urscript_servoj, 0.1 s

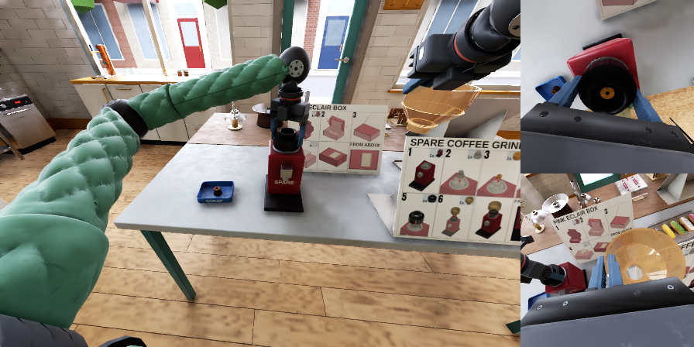R joints 93 53 -52 135 -114 103 67, 627 -216 399, 80 3 -60, 3 -100 0, 7. L joints 95 34 -76 109 99 -104 -125, 689 50 220, 0 0 -100, -37 -93 0, 87. Torso joints 503. Camera 146 18 477, 78 18 -60, 22 -98 0
servoj([1.6164, 0.9336, -0.9026, 2.3522, -1.9829, 1.8024, 1.1726]) # right
rq_move(240) # right
servoj([1.6563, 0.5904, -1.3216, 1.9068, 1.7330, -1.8213, -2.1741]) # left
rq_move(53) # left
set_torso([0.503])

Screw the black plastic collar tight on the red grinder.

servoj([1.6116, 0.9363, -0.9048, 2.3570, -1.9879, 1.7997, 1.1737]) # right
rq_move(255) # right
servoj([1.6705, 0.5942, -1.3478, 1.9072, 1.7386, -1.8020, -2.5033]) # left
rq_move(76) # left
set_torso([0.507])
